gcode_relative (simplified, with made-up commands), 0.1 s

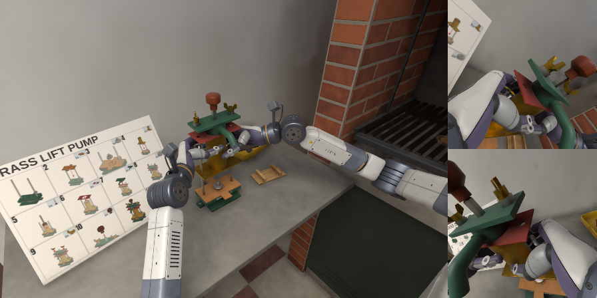R 668 -72 187, 11 90 -42, 99 -11 3, 50, tips 14 15 124, 20 80 125, 3 78 125, -13 73 121, -28 76 109. L 669 -46 221, 2 -100 -3, -100 -2 -2, 51, tips 14 -14 124, 20 -80 125, 4 -80 125, -14 -80 122, -27 -76 109. Base. Camera 156 277 592, 68 -48 -55, -59 -81 -3

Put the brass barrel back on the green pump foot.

T1 G91 G1 X-0.4 Y-0.1 Z-4.2 A0.0 B0.0 C0.0 S34.7
T2 G91 G1 X0.0 Y0.2 Z-4.8 A0.0 B0.0 C0.0 S37.0
